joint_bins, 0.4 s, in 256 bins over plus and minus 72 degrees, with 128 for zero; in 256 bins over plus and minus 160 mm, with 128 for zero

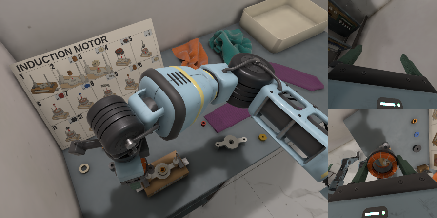R joints 108 56 -70 103 -91 104 19, 500 -320 996, 0 1 -100, 45 -89 -1, 78. L joints -37 7 -8 127 -1 -25 0, 172 196 652, 63 -16 -76, 18 98 -6, 110. Torso joints 415. Base. Camera 400 -170 1507, 8 -54 -84, -99 -15 0

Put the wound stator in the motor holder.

126 143 132 142 133 129 91 149 128 128 128 128 128 128 128 255 129 128 128 128
